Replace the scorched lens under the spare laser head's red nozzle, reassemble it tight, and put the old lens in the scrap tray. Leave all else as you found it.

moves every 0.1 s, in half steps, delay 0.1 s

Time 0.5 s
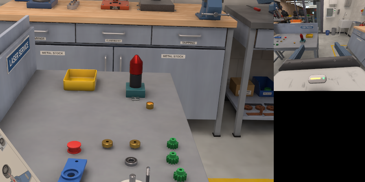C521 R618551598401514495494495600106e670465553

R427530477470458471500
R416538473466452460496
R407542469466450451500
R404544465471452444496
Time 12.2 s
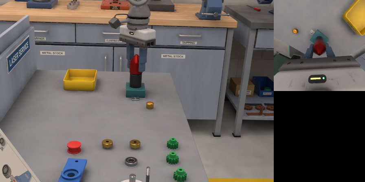C521 R504595531500600500430500571039e586496523

R500500500500400500500
R500500500500388500500
R500500500500380500500
R500498500500380498500
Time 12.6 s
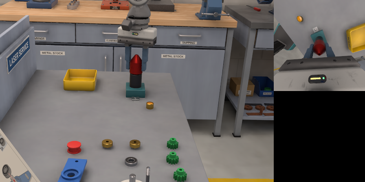C521 R504595531500600500402500519039e587496523

R500498500500380498500
R500498500500380498500
R500498500500378498500
R500498500500378498500
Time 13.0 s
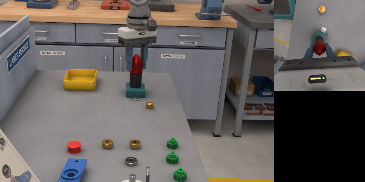C521 R504595531499600500420500440039e587496523

R500498500500380498500
R500498500500380498500
R500498500500380498500
R500498500500378498500
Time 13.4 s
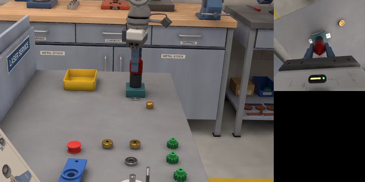C521 R504595531500600500491500400039e587496524

R500498500500378500500
R500498500500380500500
R500498500500380500500
R500498500500380500500
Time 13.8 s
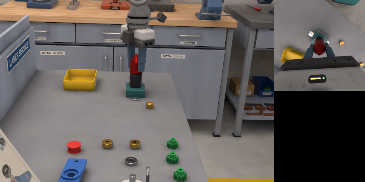C521 R504595531500600500568500426039e587496523

R500498500500378500500
R500498500500378498500
R500498500500380498500
R500498500500380498500
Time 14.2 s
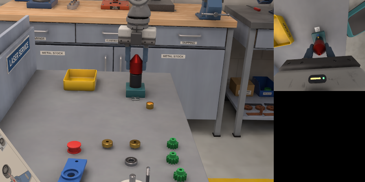C521 R504595531500600500600500501039e587496523

R500498500500380498500
R500498500500380498500
R500498500500392498500
R500498500500408498510
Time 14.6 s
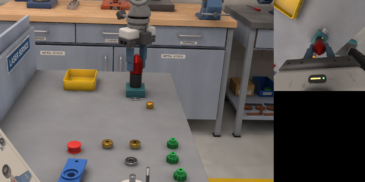C521 R504595531499600500567500574039e587496523

R500498500500444498508
R500498500500484498500
R502500500500530498500
R502502500500564500500
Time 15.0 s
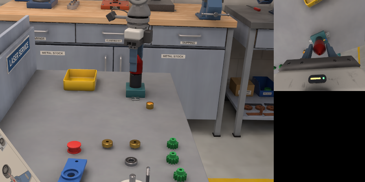C521 R504594531500600500531500595047e587496524

R500500500502594500500
R500498500502610500500
R500500500500618500500
R502500500500620502500
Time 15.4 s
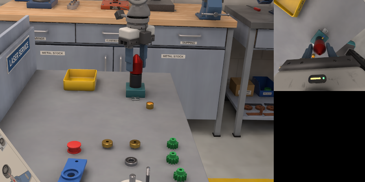C521 R504594531500600500578500563047e586496523

R500500500500622500500
R500500500500622500500
R500500500500620500500
R502498502502620500500
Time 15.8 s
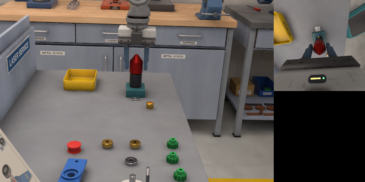C521 R504595531500600500599500485047e586496524

R502498500502620500500
R500500500500620500500
R500500500500620500500
R500500500500622500500
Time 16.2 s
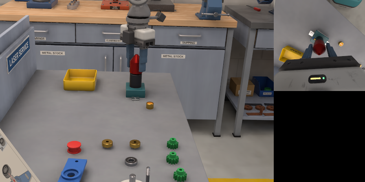C521 R504595531500600500555500417047e587496523

R500500500500622500500
R500500500500620502500
R500498502502620502500
R500498500502620500500
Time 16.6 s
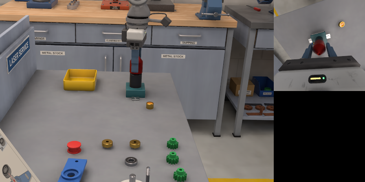C521 R504595531500600500475500403047e587496524

R500500500500620500500
R500502500500620500500
R500500500500622502500
R500498500500622502500
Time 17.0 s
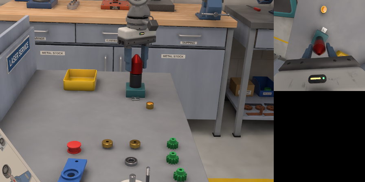C521 R504595531500600500412500453047e586496523

R500498500500620500500
R502498500500620500500
R500500500500620500500
R500500500500618502500
